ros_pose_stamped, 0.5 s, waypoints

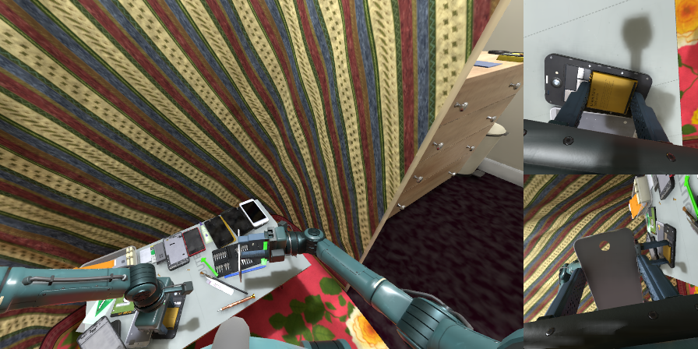R 457 3 426, 1 100 -1, 0 -1 -100, 68. L 360 234 278, -1 0 -100, -99 10 1, 53. Base. Camera 115 -10 954, 79 -9 -61, -12 -99 0
right_pose: {position: {x: 0.4574, y: 0.0034, z: 0.4262}, orientation: {x: -0.711, y: 0.003, z: -0.005, w: 0.703}}
right_gripper: {position: 0.0677}
left_pose: {position: {x: 0.3595, y: 0.2339, z: 0.2781}, orientation: {x: 0.671, y: -0.742, z: -0.005, w: 0.002}}
left_gripper: {position: 0.0534}
base: {forward: 0.0000, left: 0.0000, turn_left: 0.000}

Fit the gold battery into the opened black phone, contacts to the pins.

right_gripper: {position: 0.0652}
left_pose: {position: {x: 0.3600, y: 0.2336, z: 0.2780}, orientation: {x: 0.671, y: -0.742, z: -0.008, w: -0.001}}
left_gripper: {position: 0.0584}
